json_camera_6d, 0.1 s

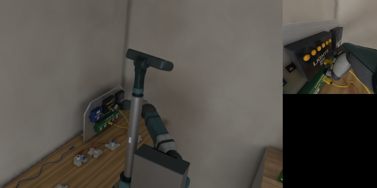R -227 124 2085, -70 51 49, 30 -42 86, 6, tips 18 32 107, 18 60 108, 7 45 63. Base. Camera 2020, 11 -90 -42
{"arm": {"position": [-0.227, 0.124, 2.085], "rotation": [-0.646, -0.749, -0.147, 0.296, -0.423, 0.857], "gripper": 0.006, "thumb": [0.018, 0.032, 0.107], "index": [0.018, 0.060, 0.108], "middle": [0.007, 0.045, 0.063]}, "base": [0.000, 0.000, 0.000]}

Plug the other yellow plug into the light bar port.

{"arm": {"position": [-0.228, 0.124, 2.086], "rotation": [-0.646, -0.749, -0.147, 0.297, -0.423, 0.856], "gripper": 0.000, "thumb": [0.019, 0.044, 0.101], "index": [0.021, 0.046, 0.099], "middle": [0.007, 0.045, 0.063]}, "base": [0.000, 0.000, 0.000]}
